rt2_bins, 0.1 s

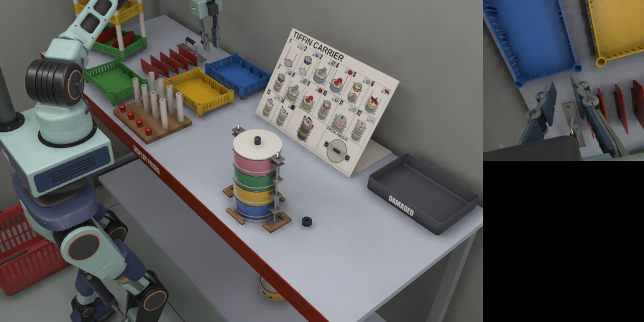R 683 271 123, 9 1 -100, -100 3 -9, 28. Base. Camera -324 -1184 1011, 48 61 -63, 79 -62 0

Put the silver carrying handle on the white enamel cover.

0 128 128 128 128 128 128 203 130 141 128
